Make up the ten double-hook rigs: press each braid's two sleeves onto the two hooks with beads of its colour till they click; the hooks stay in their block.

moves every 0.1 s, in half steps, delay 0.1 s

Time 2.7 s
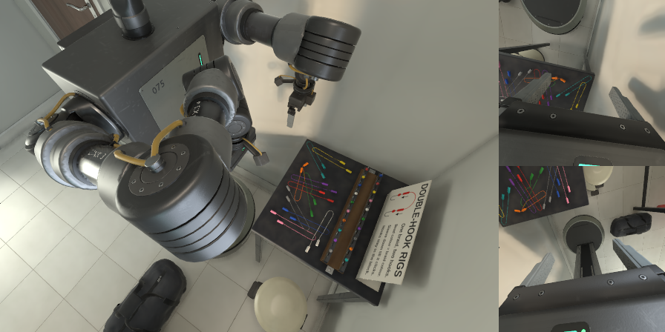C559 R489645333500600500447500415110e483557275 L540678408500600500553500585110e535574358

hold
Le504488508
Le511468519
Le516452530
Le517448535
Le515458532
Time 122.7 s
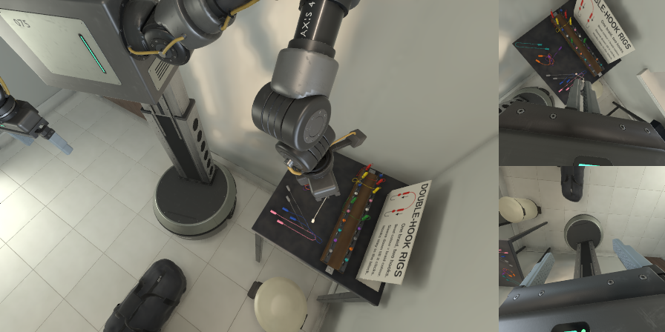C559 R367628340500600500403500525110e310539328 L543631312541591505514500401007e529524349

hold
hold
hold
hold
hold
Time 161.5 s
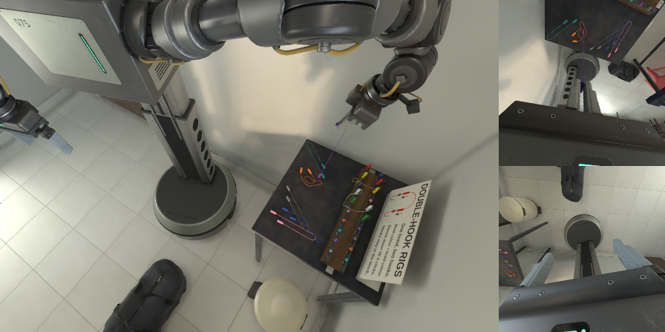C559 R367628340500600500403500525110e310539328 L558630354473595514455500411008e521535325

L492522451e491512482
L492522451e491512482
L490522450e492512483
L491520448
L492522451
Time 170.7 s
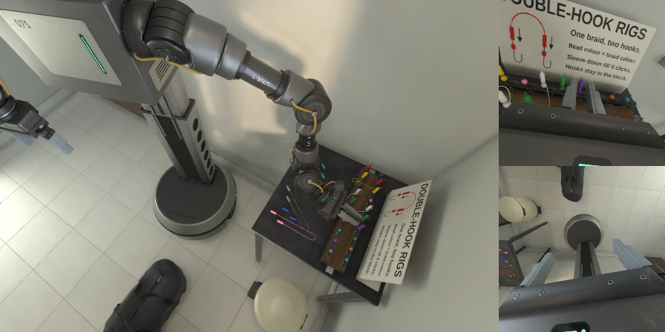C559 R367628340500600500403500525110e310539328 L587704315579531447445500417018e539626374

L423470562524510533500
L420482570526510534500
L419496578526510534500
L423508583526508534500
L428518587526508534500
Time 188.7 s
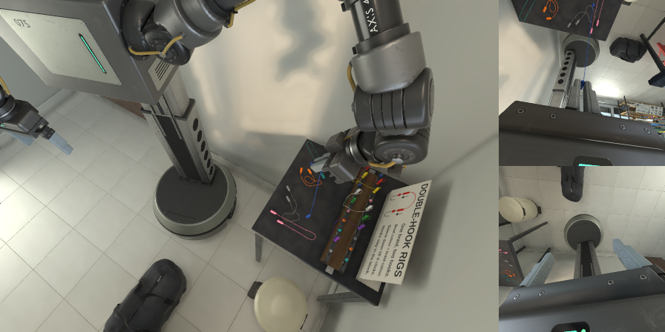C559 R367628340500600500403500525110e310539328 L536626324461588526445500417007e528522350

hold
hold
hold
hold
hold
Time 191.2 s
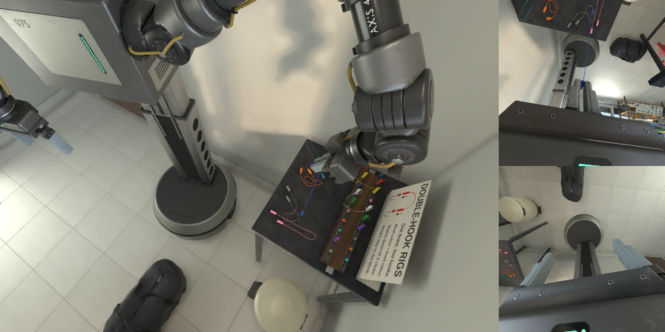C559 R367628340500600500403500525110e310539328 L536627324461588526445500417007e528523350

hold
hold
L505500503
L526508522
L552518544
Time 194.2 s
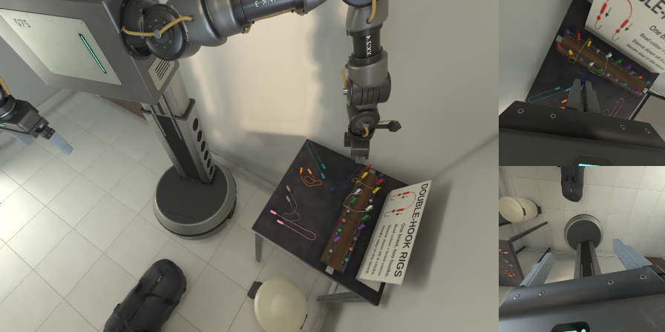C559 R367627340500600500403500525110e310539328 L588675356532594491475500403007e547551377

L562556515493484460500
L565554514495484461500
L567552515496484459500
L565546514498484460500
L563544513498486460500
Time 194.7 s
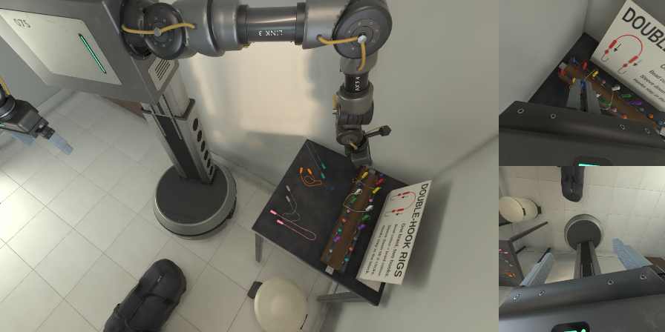C559 R367627340500600500403500525110e310539328 L603688359562578493488500401007e550570367

L562540512498486460500
L558540510499484461500e478616447
L554536509501484462500
L547534512502486465500
L542528509502490475500
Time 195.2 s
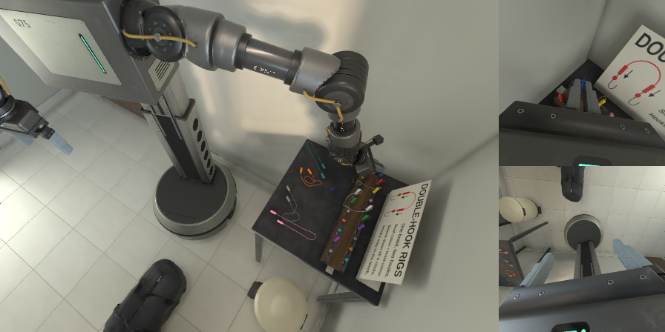C559 R367628340500600500403500525110e310539328 L617698361583555500500500400007e546595354

L534526506
L523514505
hold
hold
hold
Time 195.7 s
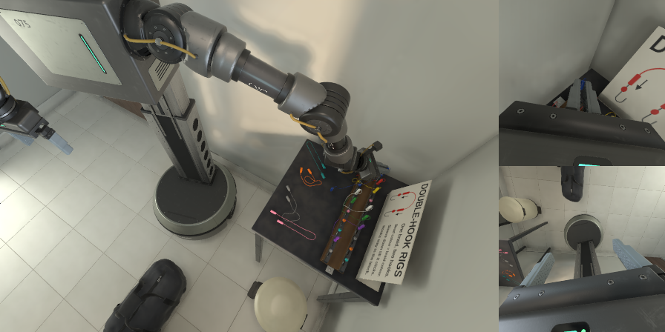C559 R367628340500600500403500525110e310539328 L624703362589546504504500400007e542610352

hold
hold
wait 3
L499504502
L499508502
L499512502
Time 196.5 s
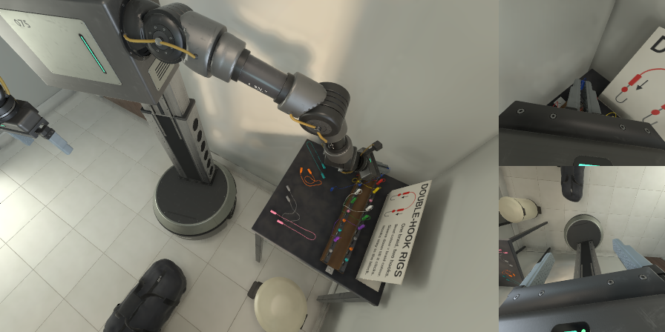C559 R367628340500600500403500525110e310539328 L624704363589546504505501400007e541610352

L501512503
L501514503
L500512500
L498514499
L500512500
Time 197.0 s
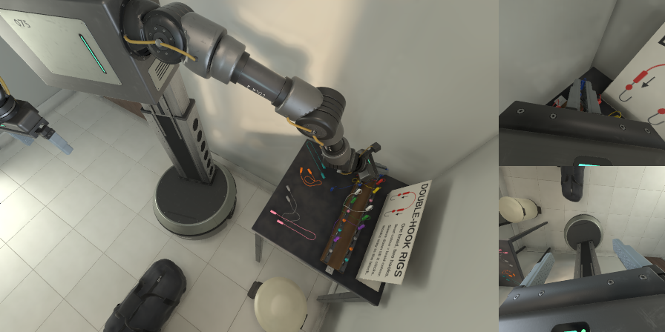C559 R367628340500600500403500525110e310539328 L624707363589546504504501400007e540614352

L499512502
L497514501
L498516499
L498518499
L498520499499500502500
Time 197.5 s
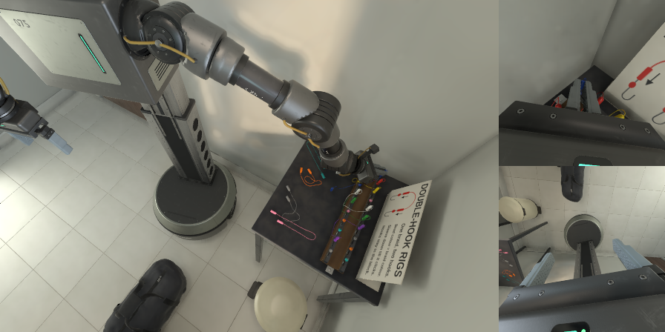C559 R367628340500600500403500525110e310539328 L625709363589545504505501400007e538618353

L498524499
L497524498
L497524498
hold
L497518498
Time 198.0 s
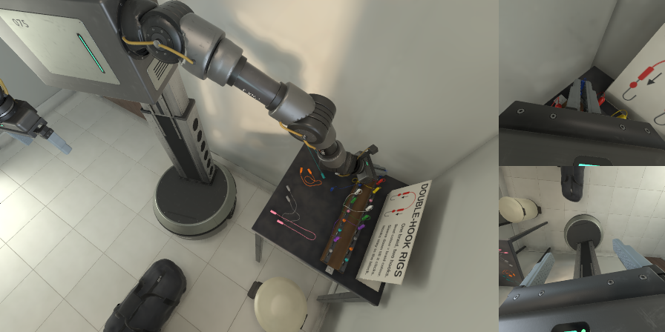C559 R366628340500600500403500525110e310539328 L625709363590543504504500400007e537621353

L495512497
L495508497
L496506499
hold
hold
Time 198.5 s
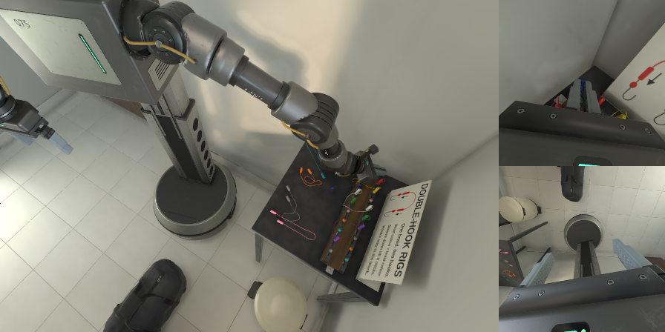C559 R367628340500600500403500525110e310539328 L625709363590544504505500400007e538619353

hold
L497510498
L496514495
L494520494
L494524494
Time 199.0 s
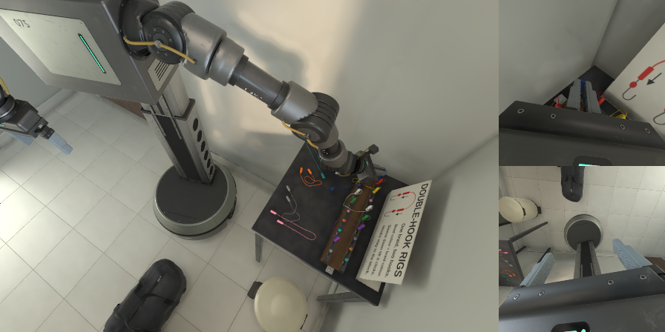C559 R367627340500600500403500525110e310539328 L625709363589544504505500400007e538619353

L496528495
L496532495
hold
hold
L493518496
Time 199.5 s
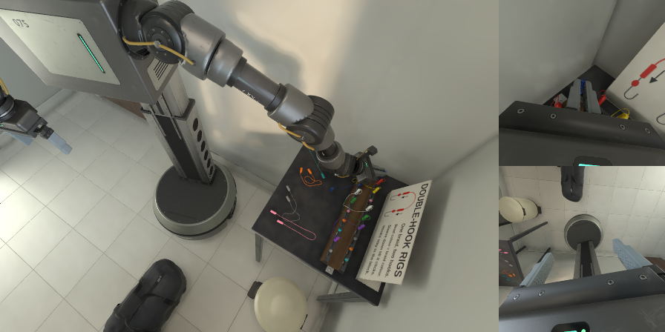C559 R366628340500600500403500525110e310539328 L625711363590543505505501400007e536622354

L493514496
L495508497
L495504497
L495500497
L497498498
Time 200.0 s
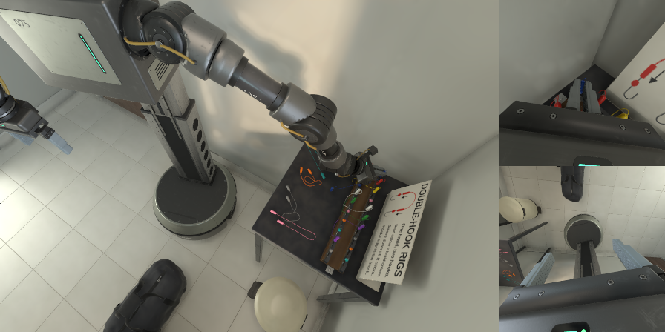C559 R367628340500600500403500525110e310539328 L625711363590544504505500400007e537620353

hold
hold
hold
L498502499500500500511
hold
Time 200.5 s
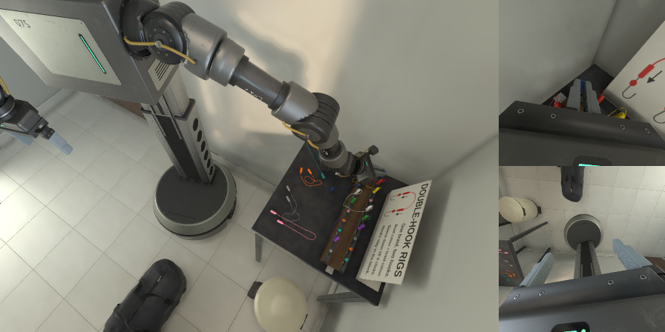C559 R367627340500600500403500525110e310539328 L624710363589545504505500400007e538618353

hold
hold
L493490500501500503500
L477476499500498507500
L453462498497496515500
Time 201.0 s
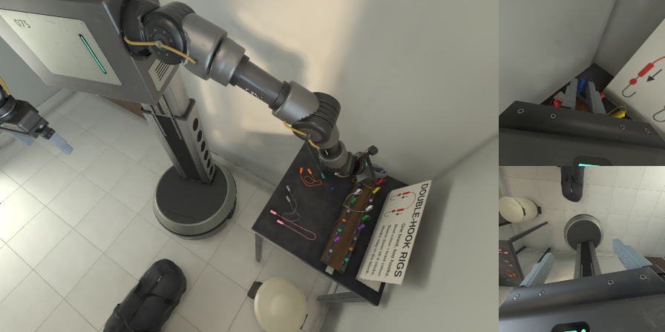C559 R367627340500600500403500525110e310539328 L623710363588546504505501400018e538618353

L427454495497492522500
L407454489497490529500
L391462483498490532500
L385478479495490533500
L381492474495490533500
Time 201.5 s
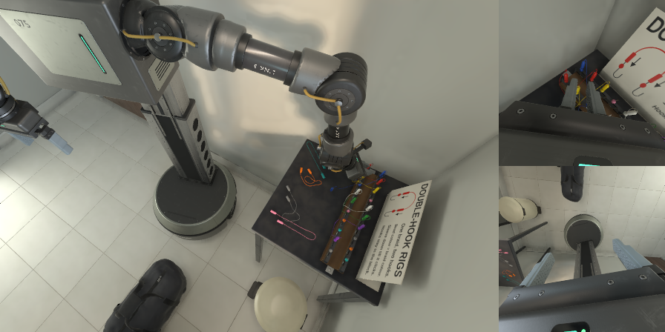C559 R367628340500600500403500525110e310539328 L603700360577563509511500401018e547592354

L382508468496490531500
L382522465495490533500
L392534464495488533500
L405544466493488532500
L428546471494490527500
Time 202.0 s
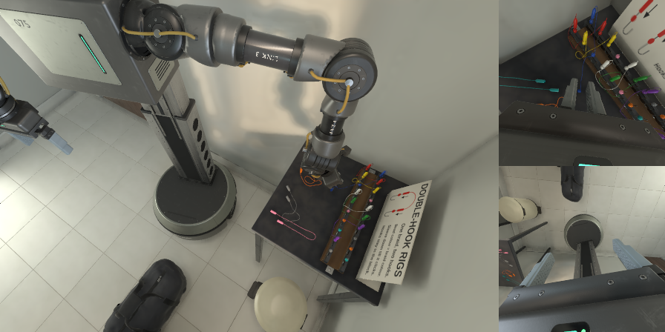C559 R367628340500600500403500525110e310539328 L576704353557582512520500402018e548584355

L452542482496494521500
L477530492498496513500
L492516497498498506500
hold
hold
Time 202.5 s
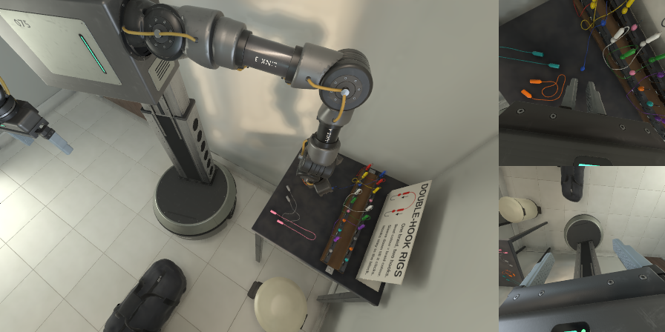C559 R367628340500600500403500525110e310539328 L568712349545588511524500403018e547588353

hold
hold
L503506502502500494505
L508514503504500486500
L509522504505500477500
L513524502507500471500e474560459
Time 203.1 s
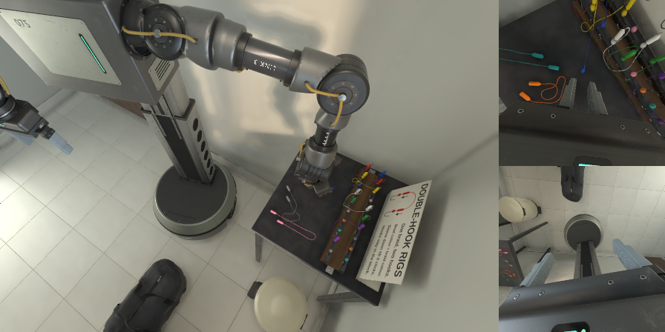C559 R367628340500600500403500525110e310539328 L568713350550586513524500403023e546591352

L514526504509500468500
L516524501509500465500
L517524504510500463500
L517522504510500463500
L516518505509500465500
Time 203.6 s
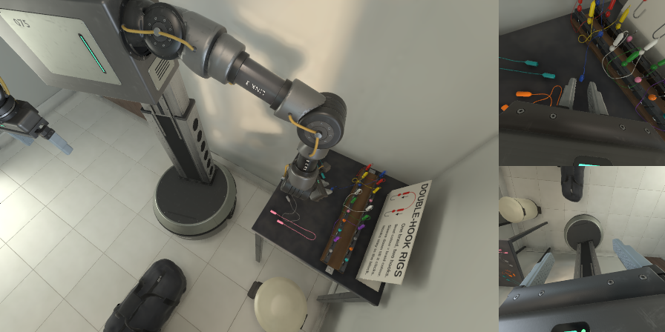C559 R367628340500600500403500525110e310539328 L572719350571568518524500403023e538607342

L516514505507500468500
L520516506504500479500
L524516507503500488500
L520510506
hold
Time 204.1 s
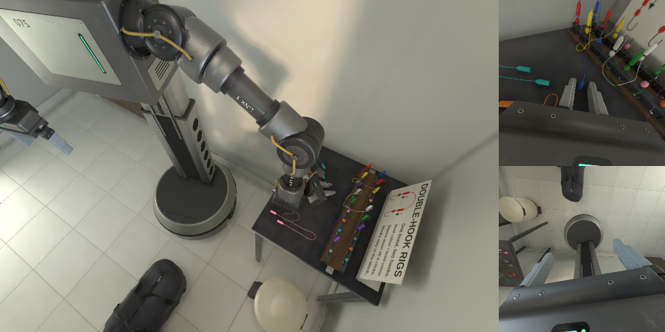C559 R367628340500600500403500525110e310539328 L577723352582553521524500403023e529623338

hold
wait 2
L499500502500500500483
hold
L500500500
hold
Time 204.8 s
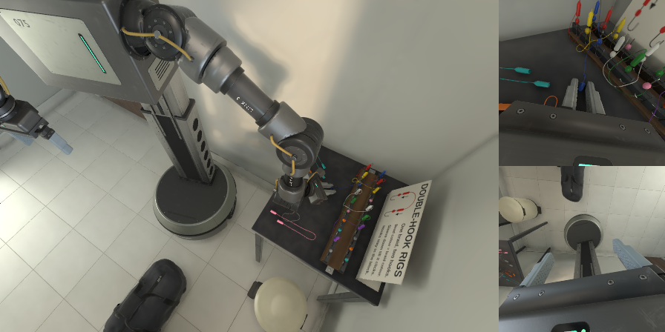C559 R367628340500600500403500525110e310539328 L577724352582553521524500403009e528624338

hold
L500500500500500500497
L499496502500500500497
L499480502500502500497
L501458503
L505434503500508500500
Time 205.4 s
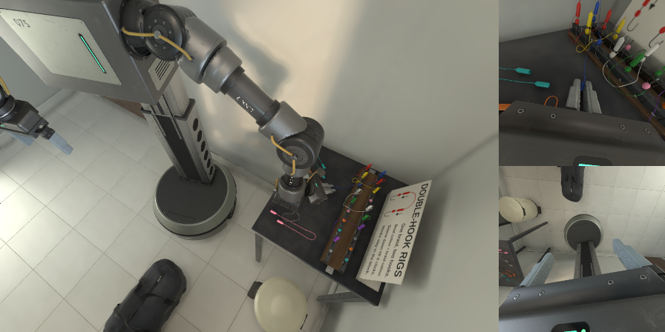C559 R367628340500600500403500525110e310539328 L577723352582553520524500403008e529623339

L510416507500516500500
L523412513500524500500
L536418519500530500500
L557444516500534500500
L573472513500534500500
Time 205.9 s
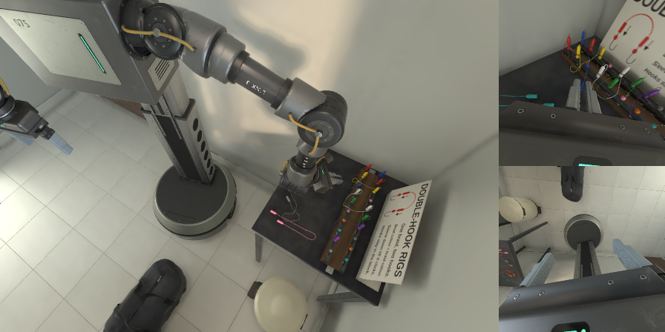C559 R367628340500600500403500525110e310539328 L581704354584553508509500400008e540605344

L584500500500532500500
L583512490500528500500
L569518483499520502500
L552516484499512502500e501516510
L527510489
